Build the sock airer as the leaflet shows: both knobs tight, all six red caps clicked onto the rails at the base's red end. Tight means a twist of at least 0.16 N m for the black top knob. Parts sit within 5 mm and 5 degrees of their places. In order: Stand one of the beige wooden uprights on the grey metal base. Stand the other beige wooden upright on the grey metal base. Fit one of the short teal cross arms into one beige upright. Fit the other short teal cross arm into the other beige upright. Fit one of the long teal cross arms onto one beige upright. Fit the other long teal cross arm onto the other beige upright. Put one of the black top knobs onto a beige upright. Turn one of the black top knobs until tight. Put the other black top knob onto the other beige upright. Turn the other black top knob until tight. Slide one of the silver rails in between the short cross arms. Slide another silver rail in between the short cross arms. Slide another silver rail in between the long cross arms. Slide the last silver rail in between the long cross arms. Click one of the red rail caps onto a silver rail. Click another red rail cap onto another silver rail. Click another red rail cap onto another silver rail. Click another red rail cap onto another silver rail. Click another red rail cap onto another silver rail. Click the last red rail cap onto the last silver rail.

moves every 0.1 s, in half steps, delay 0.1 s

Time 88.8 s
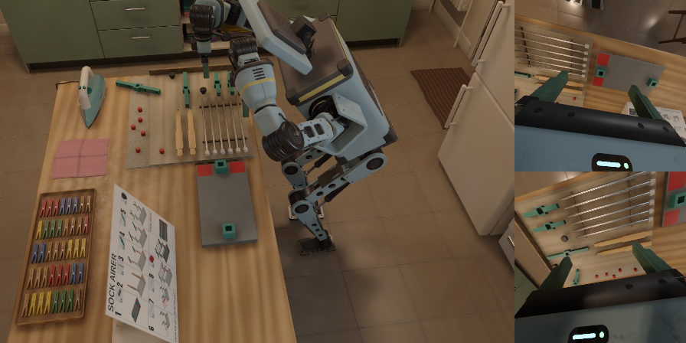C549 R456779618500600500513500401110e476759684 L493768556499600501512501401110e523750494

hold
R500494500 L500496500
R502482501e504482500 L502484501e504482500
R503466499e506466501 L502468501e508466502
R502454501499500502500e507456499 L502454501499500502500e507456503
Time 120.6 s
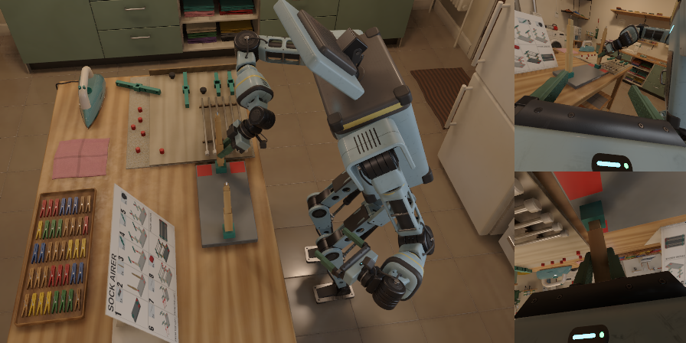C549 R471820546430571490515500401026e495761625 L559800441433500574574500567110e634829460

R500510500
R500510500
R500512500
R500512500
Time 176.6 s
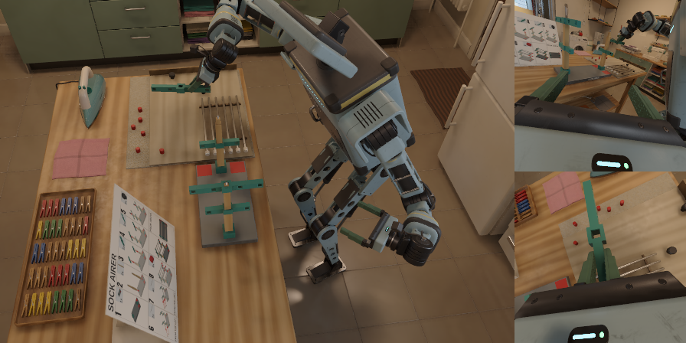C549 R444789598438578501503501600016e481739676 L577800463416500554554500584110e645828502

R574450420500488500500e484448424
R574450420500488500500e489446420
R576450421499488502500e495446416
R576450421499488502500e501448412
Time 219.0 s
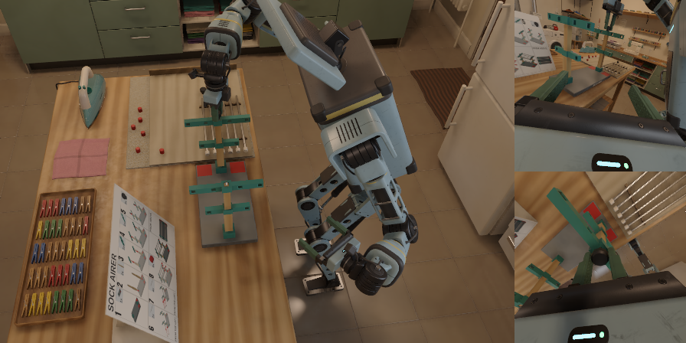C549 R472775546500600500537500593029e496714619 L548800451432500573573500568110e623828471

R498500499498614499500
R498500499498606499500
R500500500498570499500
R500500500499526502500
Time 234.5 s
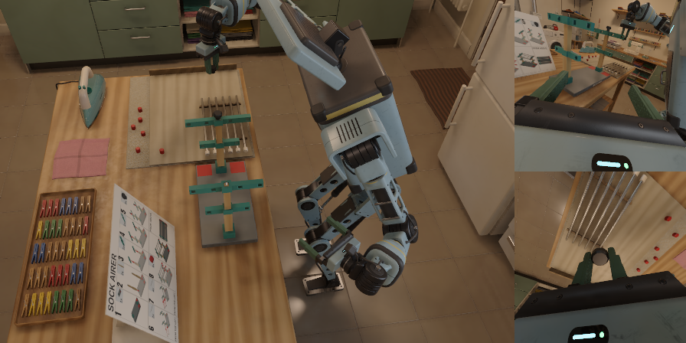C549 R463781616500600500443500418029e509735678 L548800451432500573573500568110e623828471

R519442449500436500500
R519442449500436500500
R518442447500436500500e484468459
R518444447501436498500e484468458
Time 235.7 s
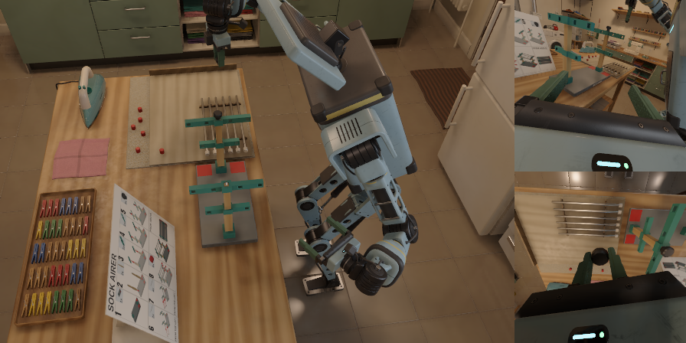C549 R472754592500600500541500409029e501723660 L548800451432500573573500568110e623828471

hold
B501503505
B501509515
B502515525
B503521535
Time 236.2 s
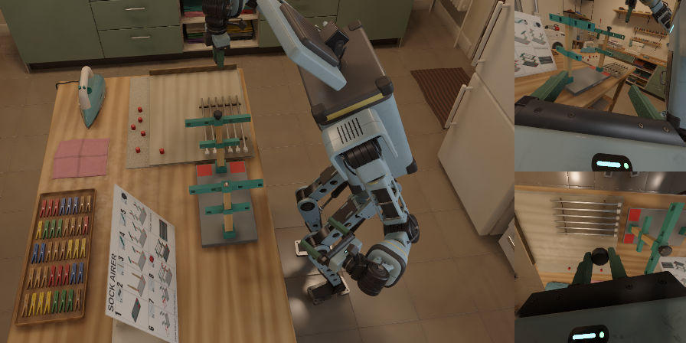C549 R471754589500600500542500409029e499723657 L550800449431500572572500569110e625828470

B504526543
B504530550
B504533555
B503535559
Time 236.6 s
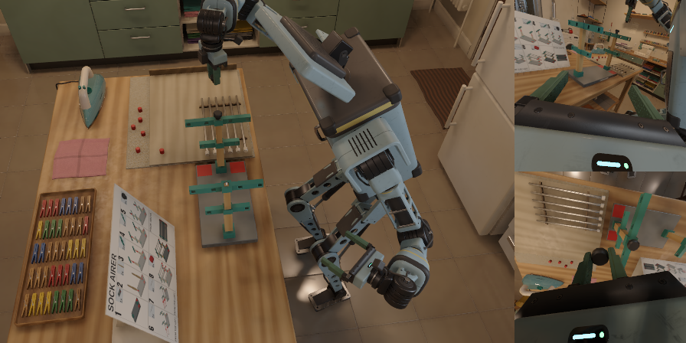C549 R468754563500600500553500415029e489723634 L564800434422500563563500578110e636828464

B503536561
B504535560
B504534559
B504532555
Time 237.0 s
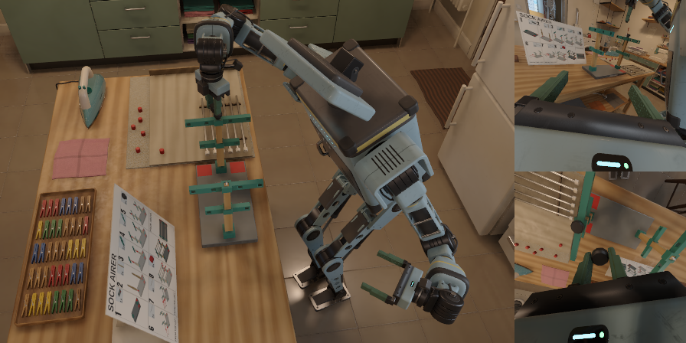C549 R471754526500600500567500426029e478723600 L589800416412500548548500588110e654828459

B504529548
B503525541
B502519533
B502513523
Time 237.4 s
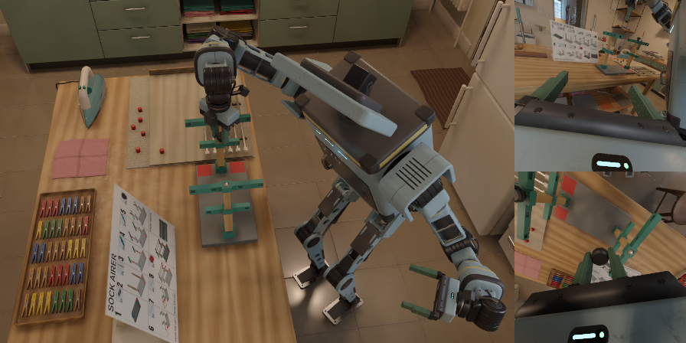C549 R478754496500600501577500437029e474723570 L611800405406500534534500594110e669828457

B501507513
hold
hold
hold
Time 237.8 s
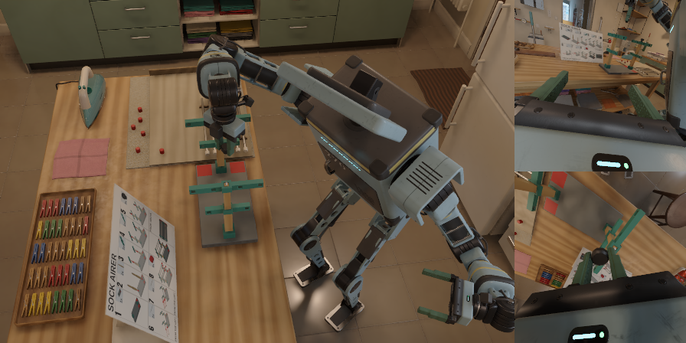C549 R481754487500600500580500440029e474723561 L618800402405500530530500595110e674828457

hold
hold
hold
hold
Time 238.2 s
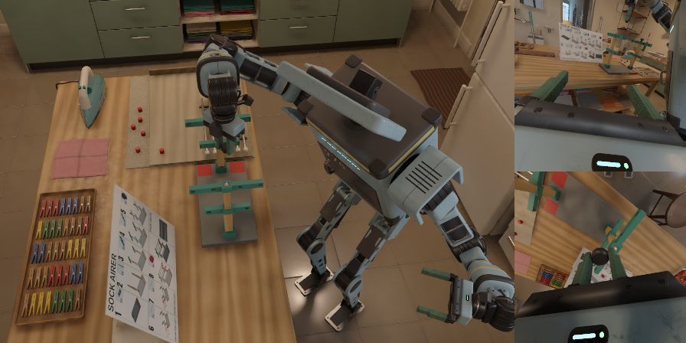C549 R481754488500600500580500440029e474723561 L618800403405500530530500595110e673828457

R500516500
R500532500
R500544500
R500546500
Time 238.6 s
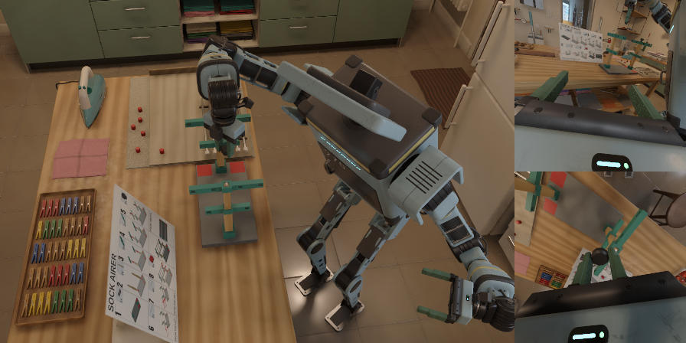C549 R481758488500600500580500440029e473724562 L618800403405500530530500595110e673828457

R500542500
R500530500
R500514500
hold
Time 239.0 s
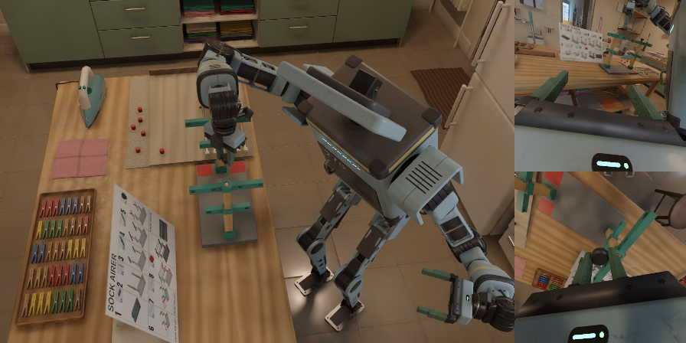C549 R481766488500600500580500440029e471728563 L618800403405500530530500595110e673828457

hold
hold
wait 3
R501502478
R500506456e504490458
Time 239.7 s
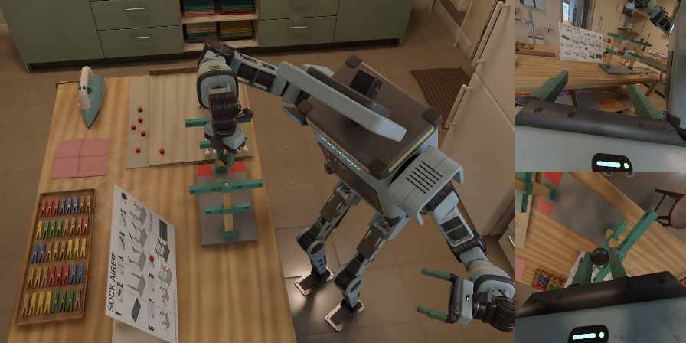C549 R481767487500600500580500440029e471729563 L618800403405500530530500595110e673828457

R501510441
R503510442500502500500
R501520459
R500524480
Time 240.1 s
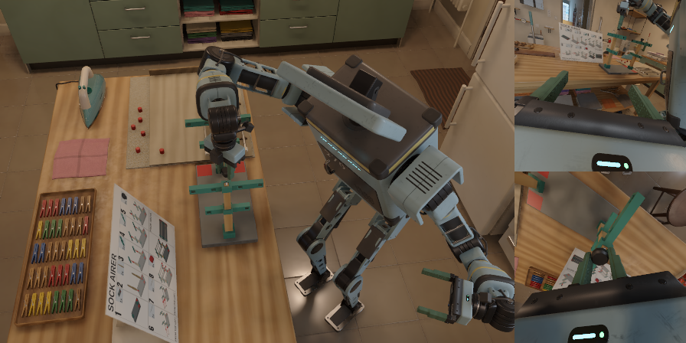C549 R482769476500600501580500440029e472727552 L618800403405500530530500595110e673828457

R499518493
hold
R500500500
hold
hold
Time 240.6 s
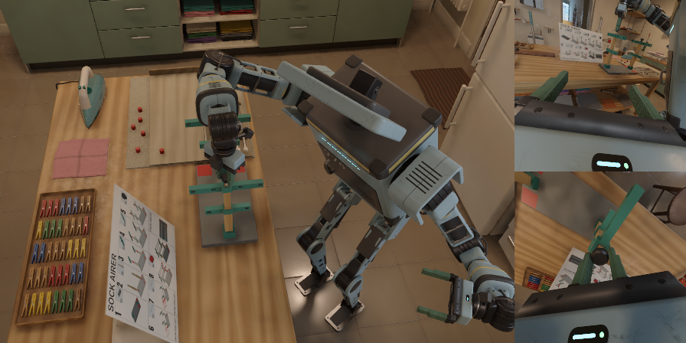C549 R482772474500600500580500440029e472729550 L618800403405500530530500595110e673828457

R500504500
R500510500
R500512500
R499512502
R499512502
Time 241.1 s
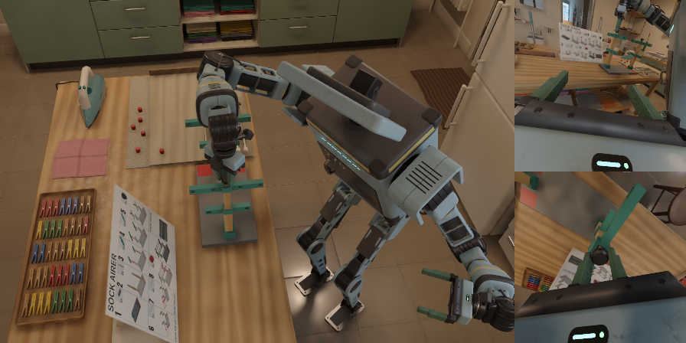C549 R482773474500600501580500440029e471730550 L618800403405500530530500595110e673828457

R500512500
R500500500
hold
hold
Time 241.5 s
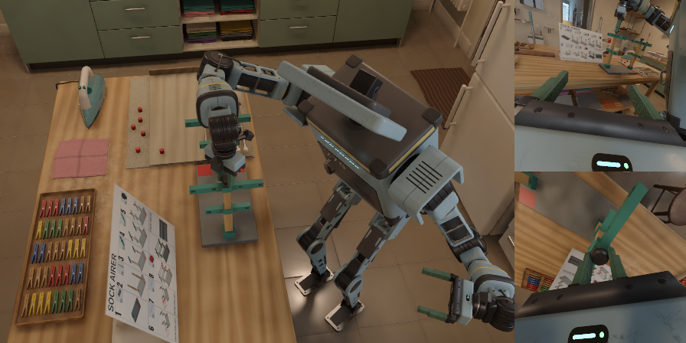C549 R482774474500600500580500440029e471730550 L618800403405500530530500595110e673828457

hold
hold
hold
R500500500500546500500
R500500500500592500500
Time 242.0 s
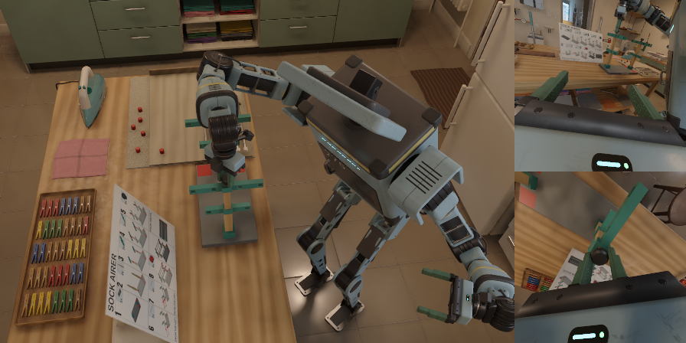C549 R482774474500600500580500440029e471730550 L618800403405500530530500595110e673828457

R500500500500610500500e509478504
R500500500500612500500
R500500500498612499500
R500500500498612499500e511476505
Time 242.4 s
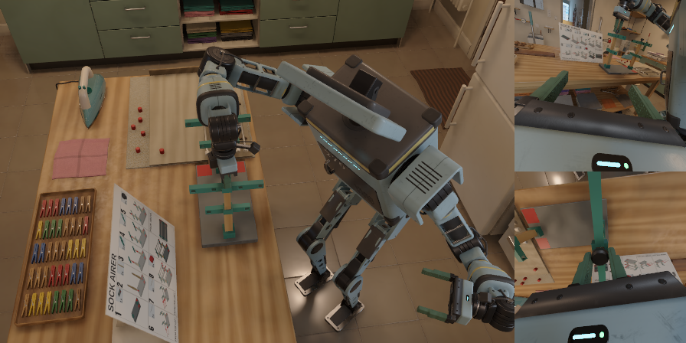C549 R482774474500600500518500402029e472727551 L618800403405500530530500595110e673829457

R500500500498612499500
R501500498498612499500
R499500497498612499500e513476501
R498500499498612499500
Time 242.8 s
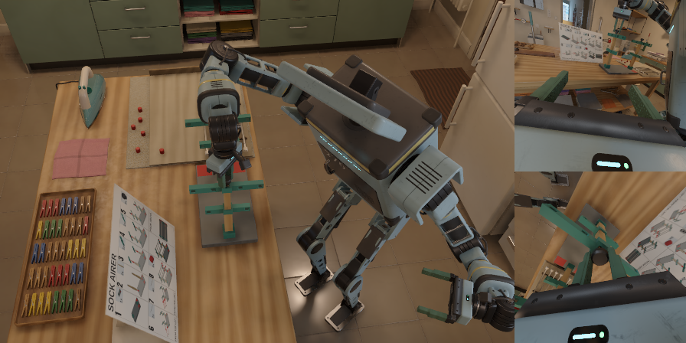C549 R482774474500600500439500420029e474722552 L618800403405500530530500595110e674829457

R500500500497612501500
R500500500499614502500e518470499
R498500499499612502500
R498500499500612500500
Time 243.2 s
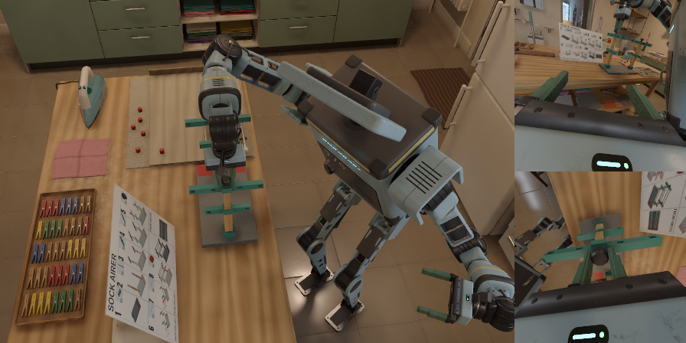C549 R482774474500600500400500492029e478717552 L618800403405500530530500595110e673828457

R498500499500612500500e520472494
R500500500500612500500
R500500500500608500500
R500500500500602500500
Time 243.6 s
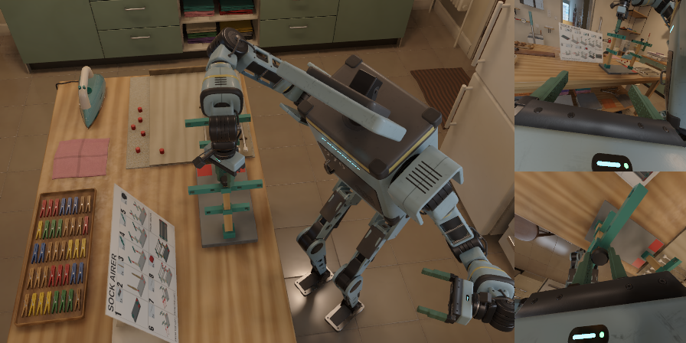C549 R482775474500600500427500569029e482711551 L618800403405500530530500595110e673828457

R500500500500602500500e511486496
R501500498500602500500e503496497
R501500498500602500500e503498497
R500500500498602499500e500502500
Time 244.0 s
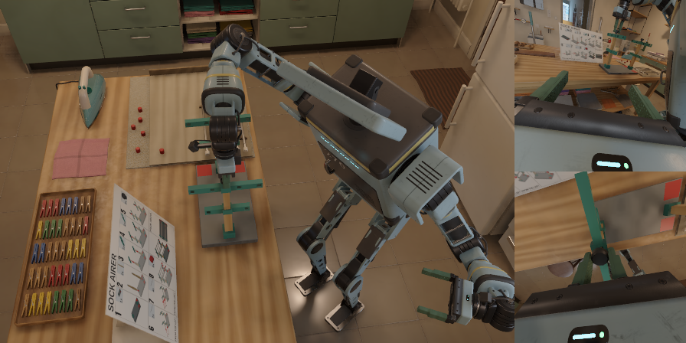C549 R482775474500600501495499600029e484708551 L618800403405500530530500595110e673828457

R500500500498602499500e501498503
R498500499498602499500e497502501
R498500499498590499500
R498500499498552499500
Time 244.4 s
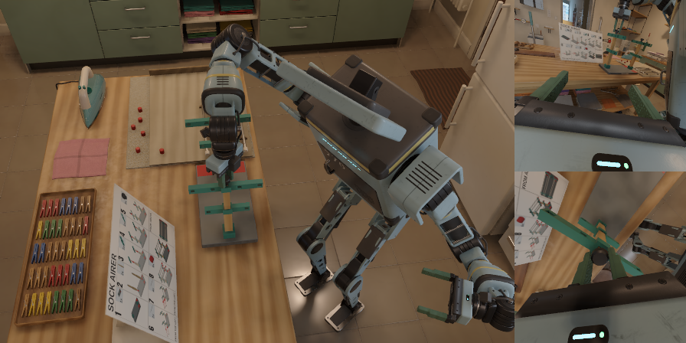C549 R482775474500600501565499576029e485707550 L618800403405500530530500595110e673828457

hold
R501500498499502502500
hold
R500500500
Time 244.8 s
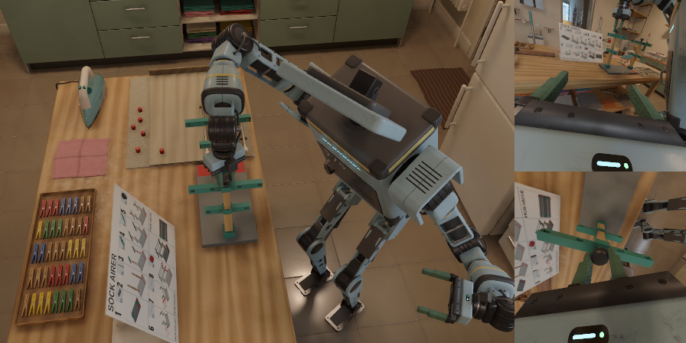C549 R482775474500600501580499559029e485707550 L618800403405500530530500595110e673828457

hold
R498500499500500500515
R498500499500500500511
hold
hold
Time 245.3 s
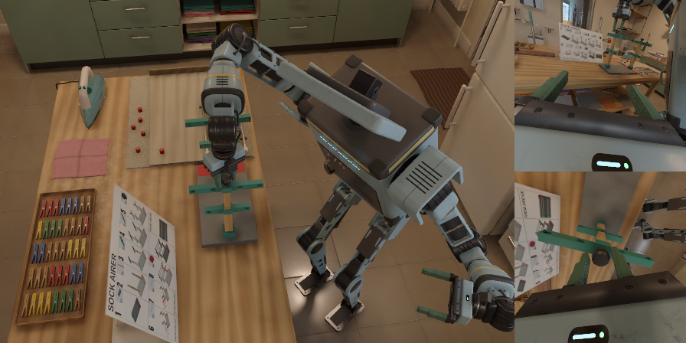C549 R482775474501600501581499559044e485707550 L618800403405500530530500595110e673828457

R502500501500486500500e488514503
R500500500500446500500
R498502499500408500500
R500502500500392500500
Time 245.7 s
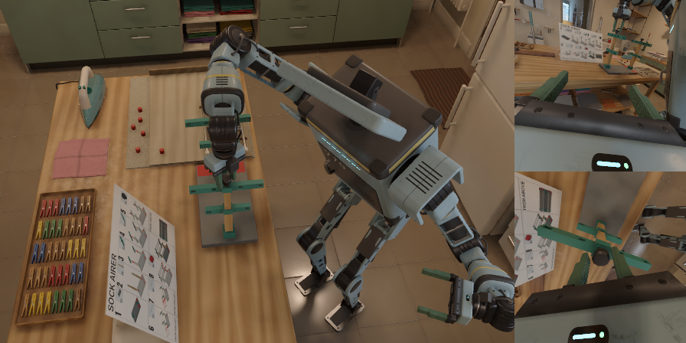C549 R482775474500600501569499572040e483709551 L618800403405500530530500595110e673828457

R500500500498390499500
R500500500498388499500
R500500500500388500500e485524500
R500502500500390500500
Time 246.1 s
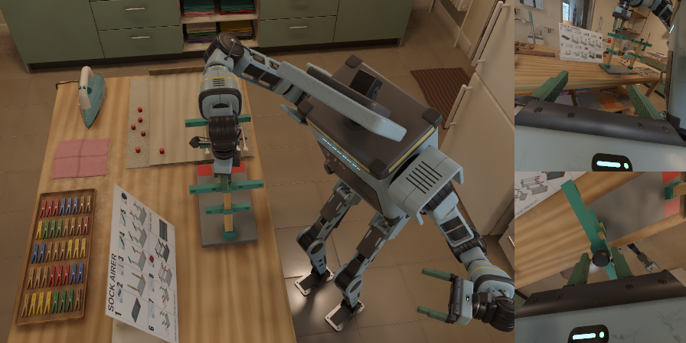C549 R482775474500600500495500600040e478716552 L618800403405500530530500595110e673828457

R500500500500390500500
R500500500501390498500
R500500500500390500500e490520498
R500502500500388500500
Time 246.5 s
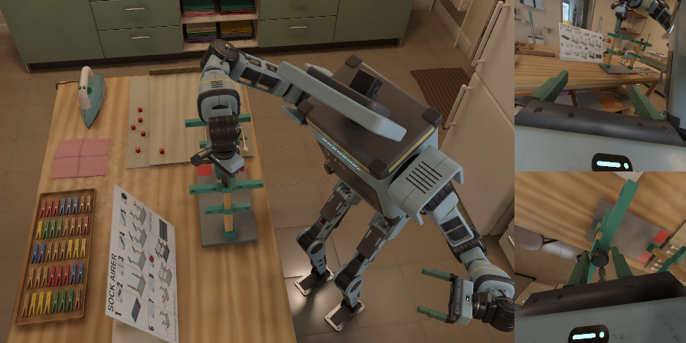C549 R482774474501600501423500564040e475722551 L618800403405500530530500595110e673828457

R502500501500388500500
R500500500501390498500e490520498
R500500500501390498500
R500500500499388497500
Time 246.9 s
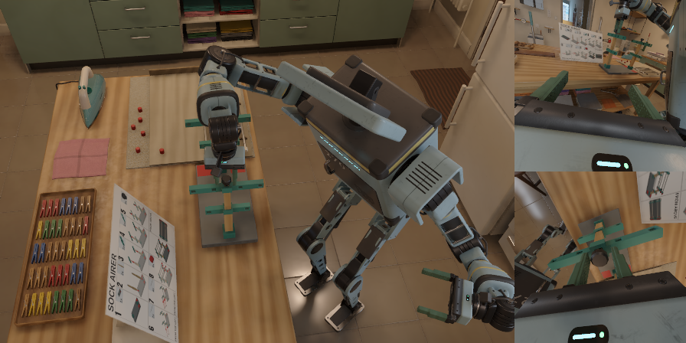C549 R482775474500600501401501487040e473726550 L618800403405500530530500595110e673828457

R500502500498388499500e494516499
R499500502500390500500
R500500500500390500500
R498500499501390498500
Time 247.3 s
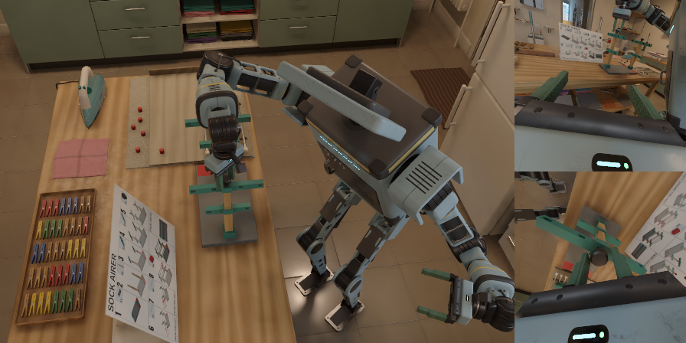C549 R482775474500600501443501418040e471730550 L618800403405500530530500595110e673828457

R498500499501390498500e495516497
R500500500500388500500
R502500501498388499500
R500502500501390498500
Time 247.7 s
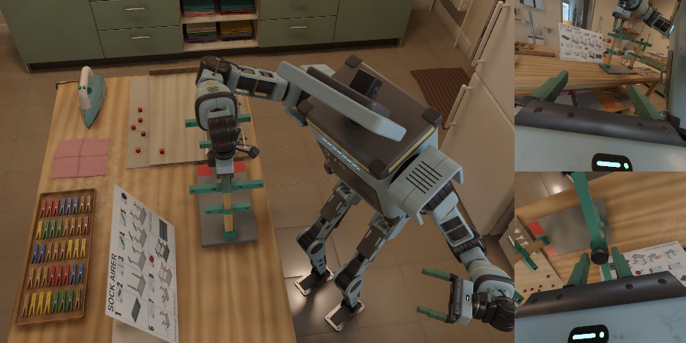C549 R482774474500600501521501402040e470734549 L618800403405500530530500595110e673828457

R500500500500390500500e497512497
R501500498500390500500
R500500500500402500500
R500500500500444500500
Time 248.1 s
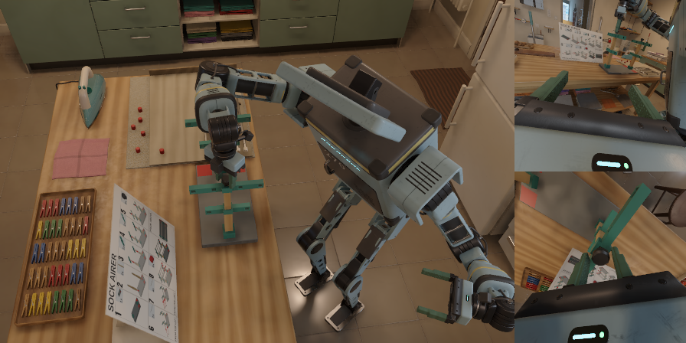C549 R482775474500600501586501449040e469738548 L618800403405500530530500595110e674829457

R500500500500480500500
hold
hold
R500500500500502500460
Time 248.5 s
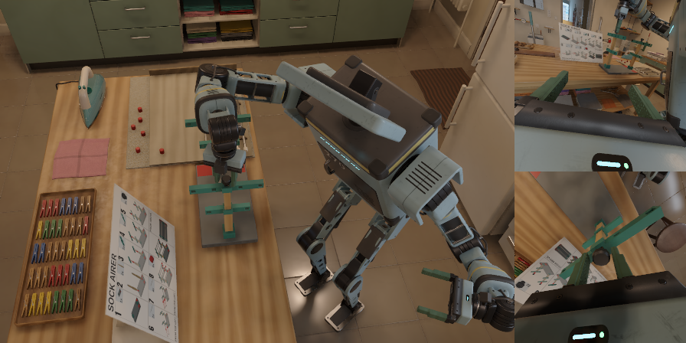C549 R482775474500600501596501473040e468739547 L618800403405500530530500595110e674829457

hold
hold
hold
R500500500500514500500
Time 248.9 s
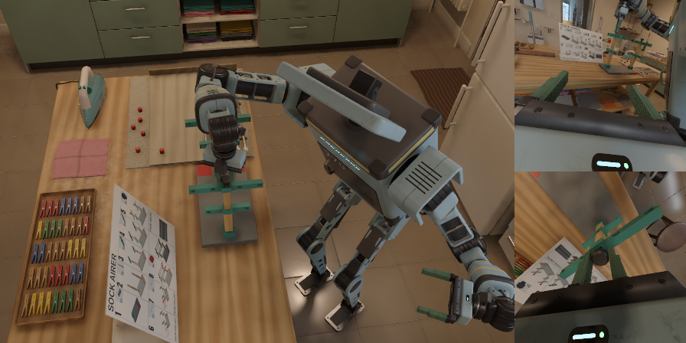C549 R482775474500600501596501472029e468739547 L618800403405500530530500595110e674829457

R500500500500554500500e503488503
R500500500500594500500
R500500500500610500500
R500500500500612500500e505482509
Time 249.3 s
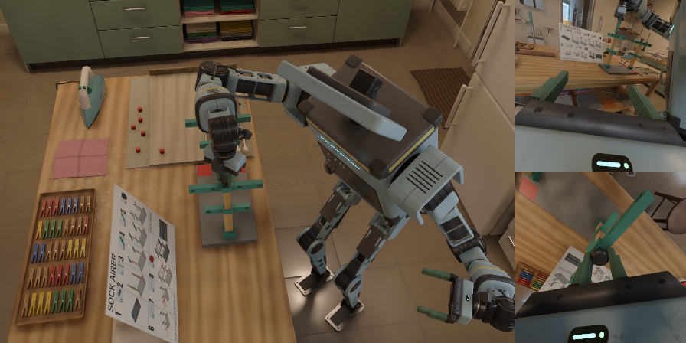C549 R482775474500600501579501439029e469737548 L618800403405500530530500595110e673828457

R500500500499612502500
R500500500499612502500
R498500499497612501500
R498500499497612501500e506480505
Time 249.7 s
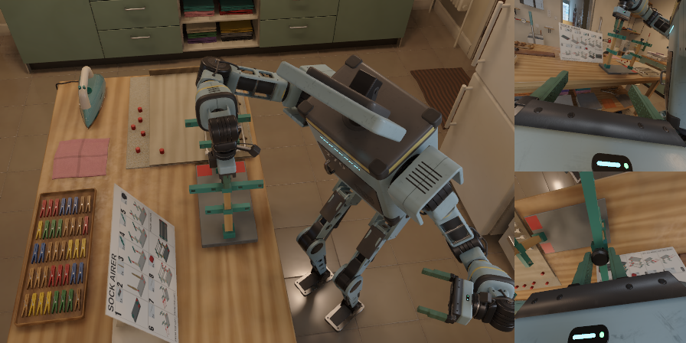C549 R482775474500600501509501400029e470734549 L618800403405500530530500595110e674829457

R500500500499614502500
R500500500499612502500
R498500499499612502500e508478506
R498500499499614502500
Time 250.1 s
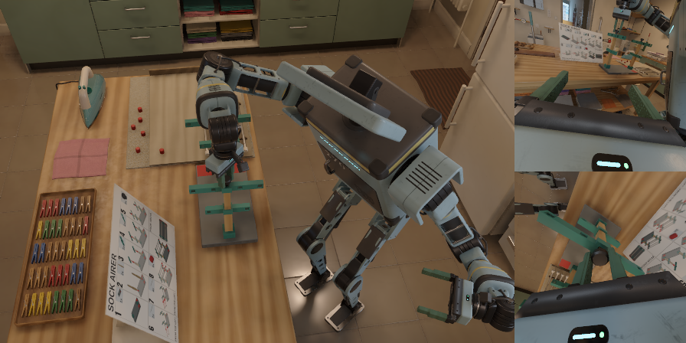C549 R482775474500600501432501427029e471730550 L618800403405500530530500595110e674829457

R498500499498612504500
R498500499498612504500e509478504
R498500499499612502500
R498500499499612502500
